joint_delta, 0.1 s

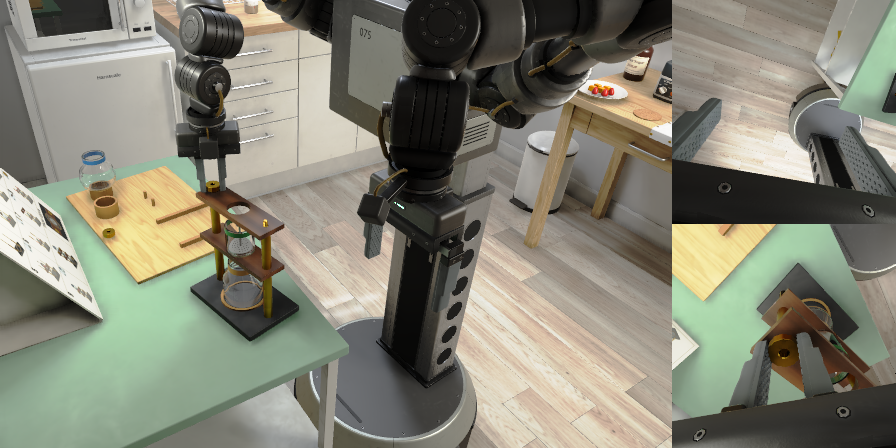R joints 118 9 -119 108 -59 19 -57, 478 -82 251, 0 0 -100, -91 43 0, 25. L joints -31 136 32 106 -69 34 137, 472 431 380, 0 0 -100, 0 -100 0, 110. Torso joints 769. Base. Camera 881 794 820, -52 -64 -57, -79 61 5

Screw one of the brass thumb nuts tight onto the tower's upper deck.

R480510533497464491796475 L500500500500500500500500 B500500500
